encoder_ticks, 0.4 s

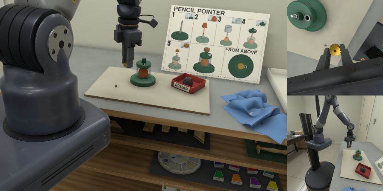R joints -12 39 98 0 44 -139, 464 90 124, -1 0 -100, -49 -87 0, 27. Torso joints 503. Base. Camera -215 -417 451, 74 47 -47, 56 -83 5
1906,2488,3159,2050,2548,470,27,503,0,0,2048

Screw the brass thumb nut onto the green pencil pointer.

1915,2484,3061,2049,2649,335,0,503,0,0,2048
